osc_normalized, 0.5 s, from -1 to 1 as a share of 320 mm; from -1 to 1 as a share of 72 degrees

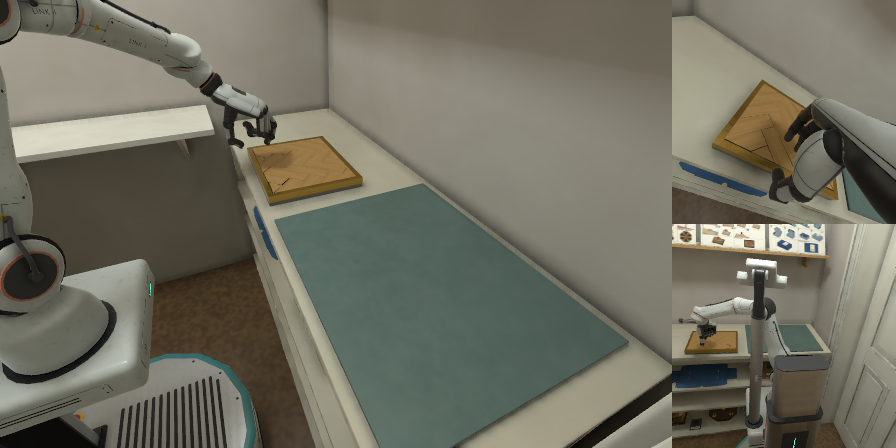R 517 451 935, 2 4 -100, 100 -9 1, 36, tips 20 28 164, 21 108 168, 9 62 105, -14 57 93, -31 55 85. Base. Camera 398 -493 1326, 31 73 -61, 92 -39 0

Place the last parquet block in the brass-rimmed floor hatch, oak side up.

[-0.233, -0.202, 0.162, -0.004, -0.003, 0.087, -0.20, 0.010, -0.091, 0.016, 0.000, 0.094, 0.012, 0.000, 0.000, 0.000, 0.000, 0.000, 0.000, 0.000, 0.000, 0.000, 0.000, 0.000, 0.000]
